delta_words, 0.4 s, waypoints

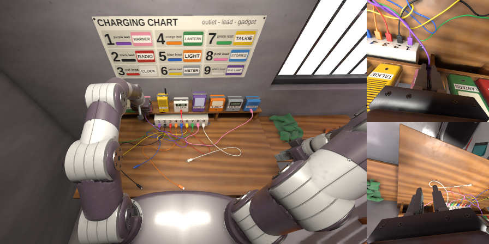R 415 593 281, -21 95 24, -87 -7 -49, 26. L -223 663 589, 0 95 30, -100 0 0, 12. Base. Head 0 52. Camera 1621, 0 79 62, 100 0 0

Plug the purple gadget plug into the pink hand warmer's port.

R away 1 tipaway 0 L up 1 away 8 tipaway 1 close 12 B500500500
